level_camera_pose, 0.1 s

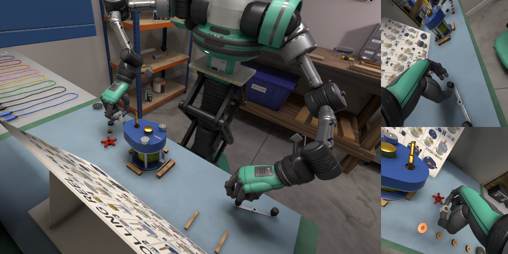R -209 440 585, 9 99 -8, -57 -2 -82, 5, tips 18 32 107, 18 60 108, 7 44 66, -10 42 59, -22 41 54. L 202 455 312, -2 100 -2, 97 2 -25, 32, tips 15 -23 124, 24 -70 125, 6 -70 125, -10 -40 66, -21 -39 60. Base. Camera 525, 8 60 79, 99 -12 0
R448610396509599492443498418005t500500500i500500500m500500500r500500500l500500500 L551614328498600498597502475032t500500500i500500500m500500500r500500500l500500500 B500500500

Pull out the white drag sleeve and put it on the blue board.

R447620397508599492443498418002t500502499i500497499l501499501 Li500501500m500499500r500500499
